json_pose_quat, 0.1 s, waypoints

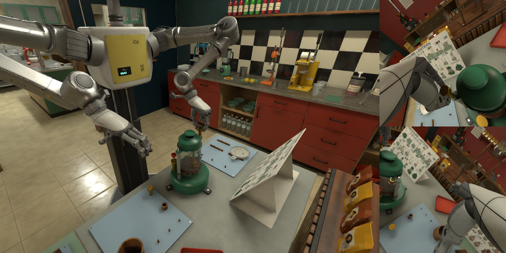R 493 -287 343, 0 0 -100, 94 35 0, 104, tips 6 -38 115, 24 142 112, 6 143 112, -11 143 108. L 522 80 283, 0 -1 -100, -98 -20 1, 11, tips 15 -31 134, 16 -69 135, 7 -49 68, -12 -46 60. Base. Camera 980 -506 700, -59 65 -48, 74 67 0
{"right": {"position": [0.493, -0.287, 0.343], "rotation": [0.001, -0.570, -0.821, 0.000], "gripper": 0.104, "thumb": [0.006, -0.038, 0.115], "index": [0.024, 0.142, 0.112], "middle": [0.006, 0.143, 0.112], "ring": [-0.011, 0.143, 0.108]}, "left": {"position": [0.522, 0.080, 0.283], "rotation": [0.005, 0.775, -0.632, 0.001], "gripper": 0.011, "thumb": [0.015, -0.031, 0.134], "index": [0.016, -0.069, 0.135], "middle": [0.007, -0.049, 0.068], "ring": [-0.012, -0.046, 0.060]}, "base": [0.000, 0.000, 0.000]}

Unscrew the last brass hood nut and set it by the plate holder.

{"right": {"position": [0.493, -0.288, 0.343], "rotation": [0.000, -0.564, -0.826, 0.001], "thumb": [0.005, -0.039, 0.114], "index": [0.025, 0.142, 0.112], "middle": [0.007, 0.142, 0.113]}, "left": {"position": [0.523, 0.077, 0.283], "rotation": [-0.002, 0.851, -0.526, 0.001], "gripper": 0.000, "thumb": [0.018, -0.054, 0.126], "index": [0.019, -0.049, 0.129]}}
